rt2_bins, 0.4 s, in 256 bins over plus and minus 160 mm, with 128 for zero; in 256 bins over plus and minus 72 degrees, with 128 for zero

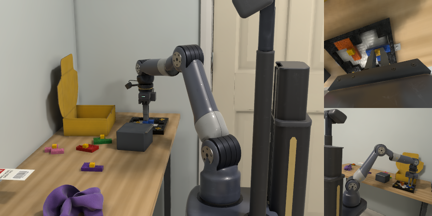R 391 -419 34, 0 0 -100, 0 -100 0, 15. Base. Camera 75 1483 585, 12 -96 -26, -99 -12 -1

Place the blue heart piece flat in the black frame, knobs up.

0 128 128 128 128 128 128 186 128 128 128
